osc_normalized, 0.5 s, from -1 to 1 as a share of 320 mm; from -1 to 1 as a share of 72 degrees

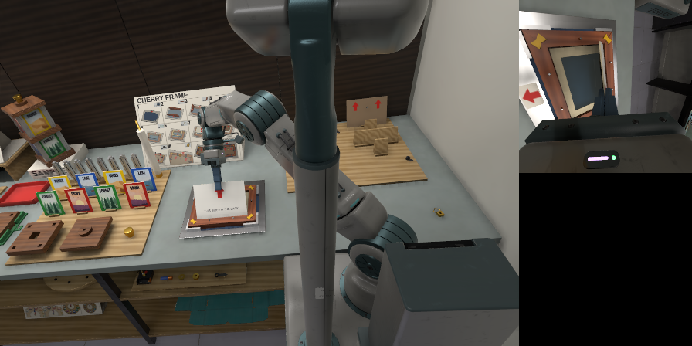R 394 421 109, -57 -1 -82, -82 -3 57, 1. Base. Camera -361 178 768, 77 10 -63, 3 -99 -13

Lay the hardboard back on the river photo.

[0.001, 0.001, -0.001, 0.002, 0.001, -0.001, 0.79, 0.000, 0.000, 0.000]
